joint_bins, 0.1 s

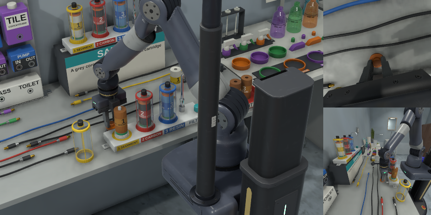R joints -29 41 96 0 43 -155, 432 211 819, 0 0 -100, 8 -100 0, 22. Torso joints 461. Base. Camera -965 821 1949, 70 -41 -58, -52 -86 -2

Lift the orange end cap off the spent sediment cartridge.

128 128 128 128 128 128 93 128 128 128 128
